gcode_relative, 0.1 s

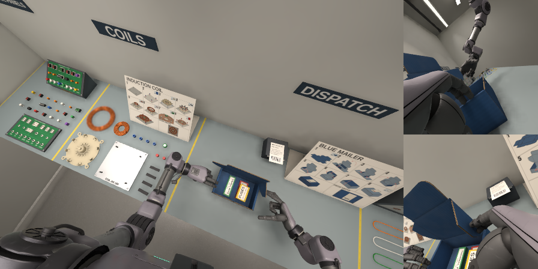R 254 -268 1005, 3 93 -36, 98 -10 -16, 96, tips 15 -12 123, 26 106 124, 5 107 125, -11 40 66, -27 38 59. L 283 -5 918, -4 -62 -78, 6 78 -62, 72, tips 15 -3 125, 24 -90 125, 5 -90 125, -11 -40 66, -27 -38 60. Base. Camera 214 16 1788, 35 10 -93, 28 -96 0

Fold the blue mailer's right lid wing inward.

T1 G91 G1 X3.2 Y11.7 Z-0.7 A1.5 B-0.8 C-3.7 S96.0
T2 G91 G1 X0.0 Y0.0 Z0.0 A0.0 B0.0 C0.0 S57.5
